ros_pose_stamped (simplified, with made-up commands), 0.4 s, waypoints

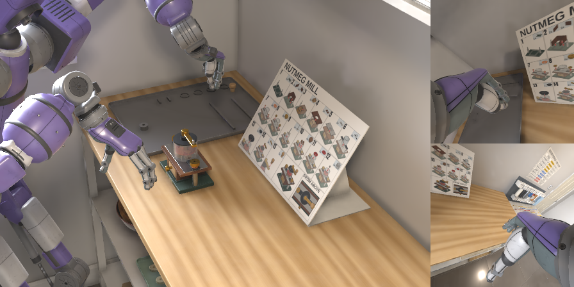R 458 -153 264, 0 0 -100, 100 0 0, 96, tips 15 -12 123, 21 106 124, 4 106 125, -13 107 122. L 448 400 212, 0 0 -100, -21 -98 0, 0, tips 15 -41 124, 24 -50 125, 6 -50 125, -10 -41 60. Base. Camera 1074 -1231 1120, -30 79 -54, 94 35 0
right_pose: {position: {x: 0.4577, y: -0.1534, z: 0.2641}, orientation: {x: 0.707, y: 0.708, z: -0.001, w: 0.001}}
right_gripper: {position: 0.0960}
right_thumb: {thumb_x: 0.0149, thumb_y: -0.0120, thumb_z: 0.1231}
right_index: {index_x: 0.0211, index_y: 0.1057, index_z: 0.1242}
right_middle: {middle_x: 0.0040, middle_y: 0.1063, middle_z: 0.1253}
right_ring: {ring_x: -0.0125, ring_y: 0.1067, ring_z: 0.1216}
left_pose: {position: {x: 0.4482, y: 0.4001, z: 0.2115}, orientation: {x: -0.994, y: 0.106, z: 0.001, w: 0.000}}
left_gripper: {position: 0.0000}
left_thumb: {thumb_x: 0.0151, thumb_y: -0.0412, thumb_z: 0.1236}
left_index: {index_x: 0.0242, index_y: -0.0497, index_z: 0.1251}
left_middle: {middle_x: 0.0064, middle_y: -0.0496, middle_z: 0.1247}
left_ring: {ring_x: -0.0098, ring_y: -0.0414, ring_z: 0.0601}
base: {forward: 0.0000, left: 0.0000, turn_left: 0.000}

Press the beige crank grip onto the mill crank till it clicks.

right_pose: {position: {x: 0.4577, y: -0.1542, z: 0.2640}, orientation: {x: 0.707, y: 0.708, z: -0.001, w: 0.001}}
left_pose: {position: {x: 0.4479, y: 0.3991, z: 0.2119}, orientation: {x: -0.994, y: 0.106, z: 0.001, w: 0.001}}
left_thumb: {thumb_x: 0.0152, thumb_y: -0.0444, thumb_z: 0.1226}
left_index: {index_x: 0.0235, index_y: -0.0477, index_z: 0.1243}
left_middle: {middle_x: 0.0062, middle_y: -0.0481, middle_z: 0.1239}
left_ring: {ring_x: -0.0098, ring_y: -0.0413, ring_z: 0.0595}
base: {forward: 0.0018, left: 0.0173, turn_left: 0.002}
